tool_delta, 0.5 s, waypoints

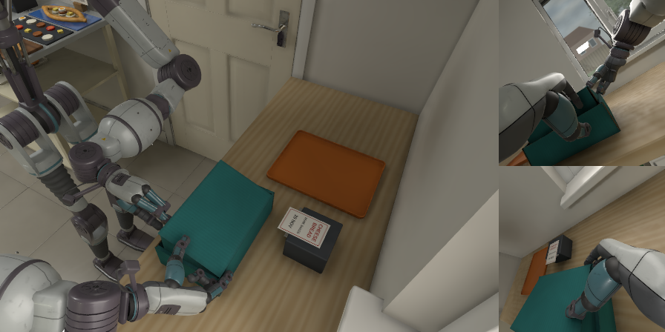R -80 679 335, 27 36 89, 79 44 -42, 72, tips 24 -5 153, 20 121 155, 9 54 93. L -198 691 439, 63 70 -34, -61 71 34, 23, tips 21 -28 153, 22 -90 154, 9 -54 93. Base. Camera 783, 2 74 68, 100 -3 0

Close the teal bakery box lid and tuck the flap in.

R488501508492500482497t489503500i501499500m500500499 L482495461499502501495t500496500i500504501m500500500 B500500500
